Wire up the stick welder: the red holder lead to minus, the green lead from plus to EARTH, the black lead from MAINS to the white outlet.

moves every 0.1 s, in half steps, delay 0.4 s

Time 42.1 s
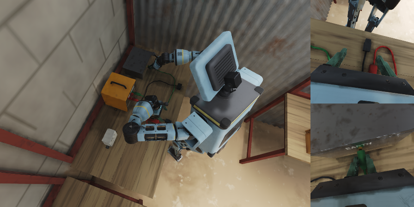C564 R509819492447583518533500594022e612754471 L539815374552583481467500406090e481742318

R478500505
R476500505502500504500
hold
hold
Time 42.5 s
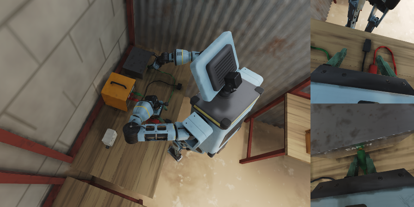C564 R508819492447583518533500594022e611754470 L539815374552583481466500406090e481742318

hold
R494500500500500502500
R506500498
R508500498500500500500
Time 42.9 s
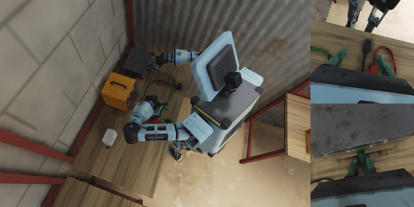C564 R507819493448583518533500594021e609755468 L539815374552583481466500406090e481742318

hold
hold
L502500498
L504504498500500500491
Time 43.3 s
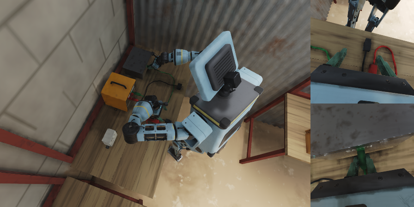C564 R507819493447583518533500594022e610754470 L538815374553583481467500406090e481742318

L520520491
L537538486500500500495
L539542486e501518518
L535540486500500500500e501516518
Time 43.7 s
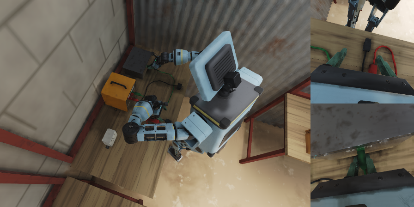C564 R507819493447583518533500594022e610754470 L539815374553583481467500406089e481742318

L527536489
L524532491
L514520495
L506506498500500500503
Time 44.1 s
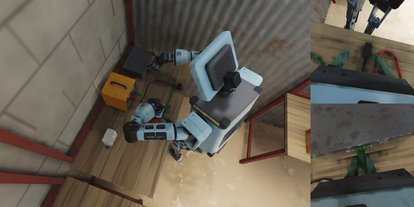C564 R507819493447583519533500594022e611754470 L545823371553583481466500406077e481745320

L502504498500500500460
L502504498500500500460
L502504498500500500460
L504504498500500500460
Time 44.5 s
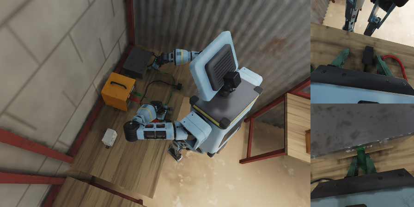C564 R507819493447583518533500594022e611754470 L549828370553583481467500406077e482748322

L502504500500500500460
L502504500500500500472
hold
hold
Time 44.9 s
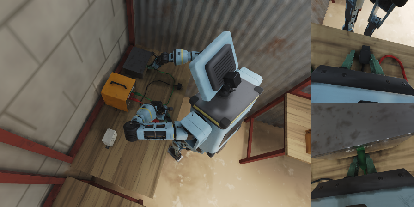C564 R507819493447583519533500594022e611754470 L549828370553583481466500406036e482748322

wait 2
R506500498500500498521 L504472498500506500500
R504500500 L506438494500514500500
R504496500 L505412490500530502500
R506492500 L503406486500546500500
R520474501 L501416486500554498500e500454542
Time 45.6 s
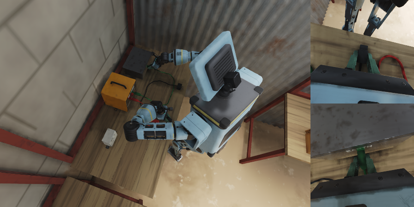C564 R507819493447583519533500594022e611754470 L549828370553583480466499406027e482748322

R536450506 L499430486498556500500
R557436521 L495442488498556500500
R574438534 L490452493498556500500
R582444544 L480460495498556500500
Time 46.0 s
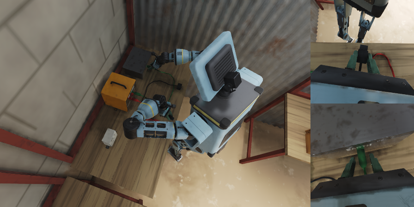C564 R509818492448583519533500594043e611754471 L550812368547583471447500415027e481741324

R583448550 L474466497500556500500
R583452552 L466472500500554500500
R579456550 L458474502500554502500e507476526
R566464543 L450478507498554502500e507476522
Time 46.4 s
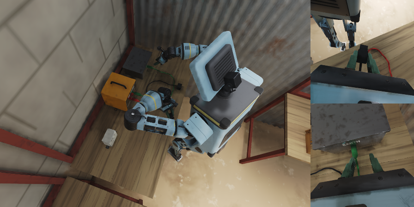C564 R522804498448583519533500594043e624747480 L548797365529583452414500449027e482733334

R550472531 L444482509498556500500e507478516
R525484517 L439486511500556500500e506468508
R508496506 L433490514500556502500e508452506
R500500500 L429494516500556502500e510446501
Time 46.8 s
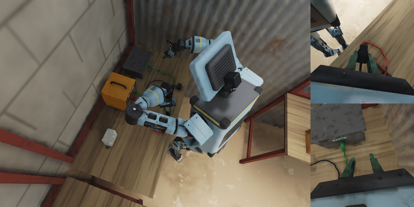C564 R538795507448583519533500594043e642741487 L541792365510583445402500482027e483729341

L429496518500556500500e510450495
L433500520500556500500e505468490
L437506521500556502500e499490488
L441510521500556502500e495500482
